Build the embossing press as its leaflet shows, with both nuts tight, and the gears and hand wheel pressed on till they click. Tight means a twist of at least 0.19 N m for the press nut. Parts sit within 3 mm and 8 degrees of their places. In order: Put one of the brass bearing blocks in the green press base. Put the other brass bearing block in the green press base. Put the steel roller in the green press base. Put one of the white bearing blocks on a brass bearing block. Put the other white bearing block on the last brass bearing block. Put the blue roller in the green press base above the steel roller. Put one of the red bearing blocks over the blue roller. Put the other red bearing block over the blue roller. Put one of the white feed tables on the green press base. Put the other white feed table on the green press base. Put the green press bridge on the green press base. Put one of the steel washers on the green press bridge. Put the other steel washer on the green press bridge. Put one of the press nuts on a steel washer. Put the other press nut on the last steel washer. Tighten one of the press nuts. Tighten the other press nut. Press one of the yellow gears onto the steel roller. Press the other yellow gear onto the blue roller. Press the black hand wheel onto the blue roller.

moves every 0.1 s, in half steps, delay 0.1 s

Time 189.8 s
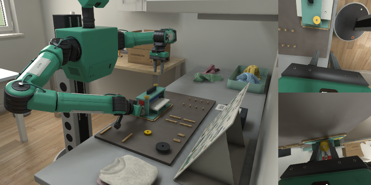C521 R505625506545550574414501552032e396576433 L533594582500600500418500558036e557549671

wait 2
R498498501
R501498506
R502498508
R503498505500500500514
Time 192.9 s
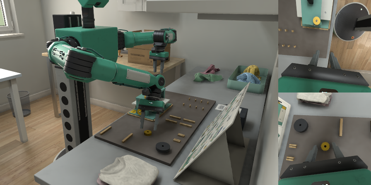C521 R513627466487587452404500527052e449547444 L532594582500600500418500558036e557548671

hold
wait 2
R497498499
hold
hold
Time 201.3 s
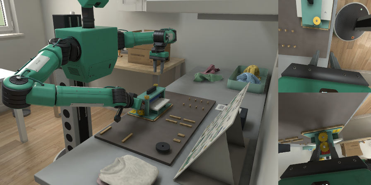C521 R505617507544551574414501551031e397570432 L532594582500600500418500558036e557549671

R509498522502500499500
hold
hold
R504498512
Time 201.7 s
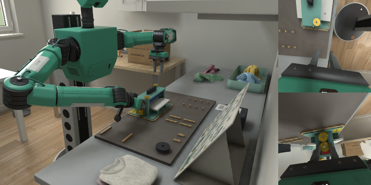C521 R505617507545551573414501552031e397570432 L532594581500600500418500558036e557549671

R497498504
R494498497
R490498489
hold
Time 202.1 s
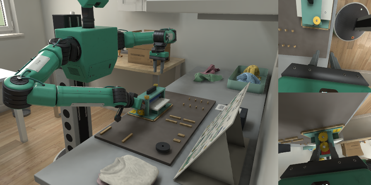C521 R505617507545551574414501551031e396570432 L533594582500600500418500557036e557549671

R495498494
hold
hold
hold
R499498503
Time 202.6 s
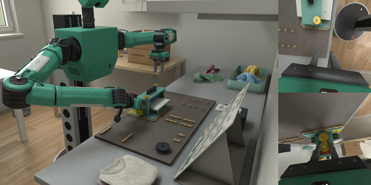C521 R505617506544550574414501551031e395571432 L533594582500600500418500558036e557549671

R501498506
R502498508
R501498506500500500515
hold
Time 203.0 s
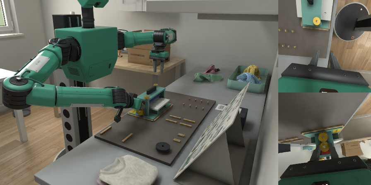C521 R505617507544551574414501551033e396571432 L532594582500600500418500558036e557549671

hold
hold
R498498501
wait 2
R485484480
R474466459498500501500
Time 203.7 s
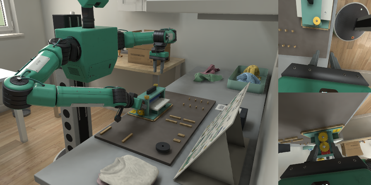C521 R505617507544550574414501551046e396571432 L532594582500600500418500558036e557549671

R482452451491500505500e473462496
R502448452480500510500
R526464428458500524500
R542486398436498537531
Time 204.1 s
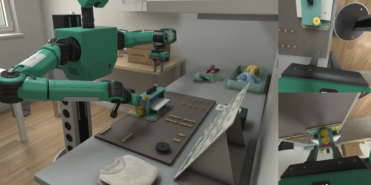C521 R502608498543557570414501551046e391564431 L532594582500600500418500558036e557549671

R551502377424500546500
R550510371421502547500e631432509
R549516367421502547500e636434520
R547520368421500547500e640446531
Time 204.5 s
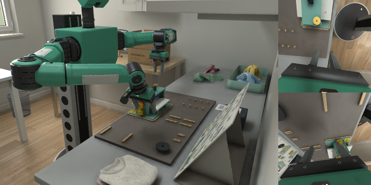C521 R512608474521592534414501551077e411551431 L533594582500600500418500558036e557549671

R547528368421500547500e647456546
R547534372421500547500e648476556
R540546390431500540500e631498558
R529556417446500530500
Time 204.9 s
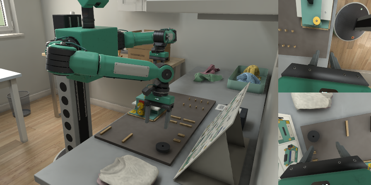C521 R522613446488597480414500551077e439542439 L532594582500600500418500558036e557549671

R516558452468500516500
R503546485488498506500
R497528499
hold
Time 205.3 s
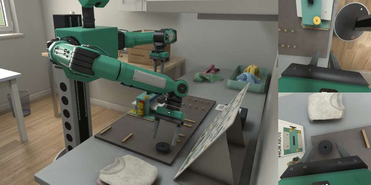C521 R527624435474587458414500552077e453546446 L533594582500600500418500558036e557548671

R498502501
hold
hold
hold
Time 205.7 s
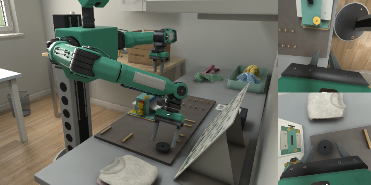C521 R526626435475587457414500551077e454547447 L533594582500600500418500558036e557548671

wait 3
R498502501
R498506501499502498500
R498508501
R498510501
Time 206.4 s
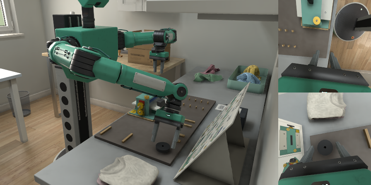C521 R526627435475587457414501552077e454548447 L533594582500600500418500558036e557548671

R498510501
R498510501
R498510501
R498510501
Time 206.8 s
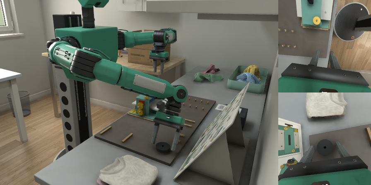C521 R527629435475587457414501552077e454549447 L533594582500600500418500558036e557548671

R498510501
R498510501
R498512501
R498510501
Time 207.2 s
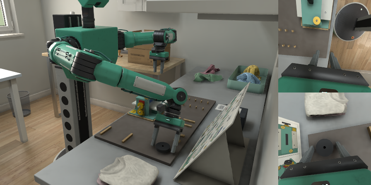C521 R527632435475587457414501552077e454550447 L533594582500600500418500558036e557548671

R498506501
R498498501
hold
hold
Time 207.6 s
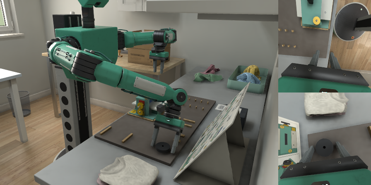C521 R527632435475587457414501552077e455550447 L533594582500600500418500558036e557548671

hold
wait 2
R497498499500500500460
R497498499500500500460
R498498501500500500460
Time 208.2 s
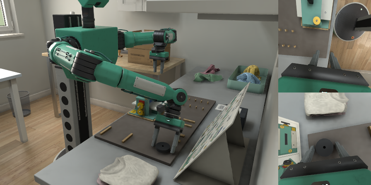C521 R527632435475587457414501552062e455550447 L533594582500600500418500558036e557548671

R498498501499500498490
R498498501499500498490
R498498501500500500490
hold
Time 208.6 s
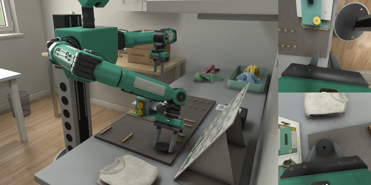C521 R527632435475587457414501552057e454550447 L533594582500600500418500558036e557548671

hold
hold
hold
R498464501
R496428502
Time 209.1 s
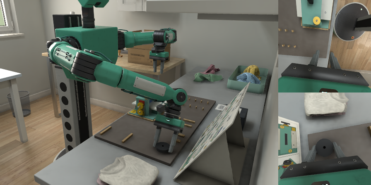C521 R527632435475587457414501552057e455550447 L533594582500600500418500558036e557548671

R491398514508500494500
R482396530520500487500
R466412560544500475500
R450440591562500463500
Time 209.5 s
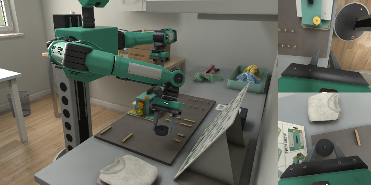C521 R523610442484594470414502551057e442540441 L533594582500600500418500558036e557548671

R442464606573500458500
R441476612578500455500e358540456
R441486613578500455500e360548469
R441490613578500455500
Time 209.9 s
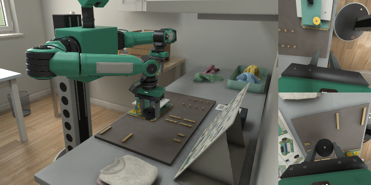C521 R513605461511598515414501551057e421544433 L532594582500600500418500558036e557548671

R441498613578500455500
R441506609578500455500
R446522595571500459500
R455540579559500465500
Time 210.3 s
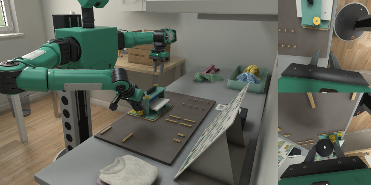C521 R500606486539565565414500551057e388560431 L532594582500600500418500558036e557549671

R479556560535500480500
R502562544514502493500e514530502
R515540533
R515518528
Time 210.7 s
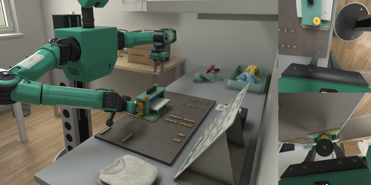C521 R499617496545550574414500552057e387567432 L533594582500600500418500558036e557549671

R507502519
hold
hold
hold
hold
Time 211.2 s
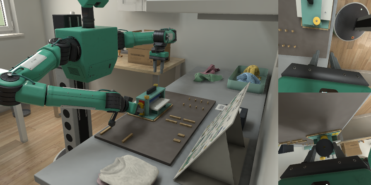C521 R500618498545550574414500552057e389568432 L532594582500600500418500558036e557549671

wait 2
R500498504
R504496507499498498500
R505494511
R505496511
R504498512
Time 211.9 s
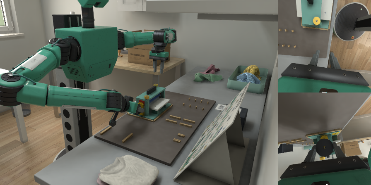C521 R501617499544550574414501551057e390568432 L532594582500600500418500558036e557549671

R504498512
R505498513
R503498510
hold
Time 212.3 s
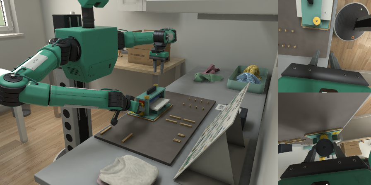C521 R502617501544550574414501551057e392568432 L532594582500600500418500558036e557549671

hold
R506498512
R512498523
R513498525
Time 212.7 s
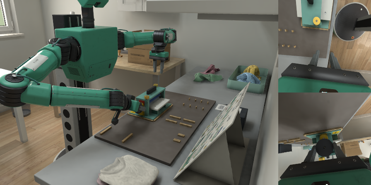C521 R503617503544550574414501551057e393568432 L532594582500600500418500558036e557549671

R510498520
R511498521
R513498525
R513498525499500498500
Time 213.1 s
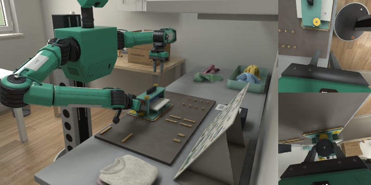C521 R504617504544550574414501551057e395569432 L532594581500600500418500558036e558549671

hold
hold
R506500515502500499500
R498500505
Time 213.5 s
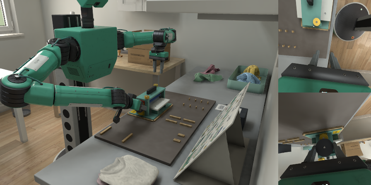C521 R504617505544551574414501551057e396568432 L532594582500600500418500558036e557549671

R494498496
R490498489
R490498489
hold
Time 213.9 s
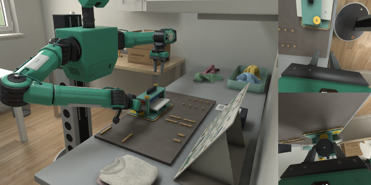C521 R503617504544551574414501551057e394568432 L533594583500600500418500557036e557549671

R495498496
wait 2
R498498501
R501498506
R501498506
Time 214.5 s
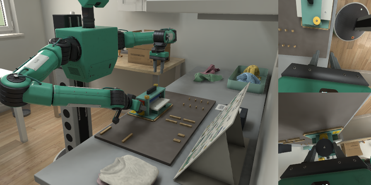C521 R503617504545551574414501551057e394569432 L533594582500600500418500558036e557548671

R501498506500500500514
hold
hold
hold
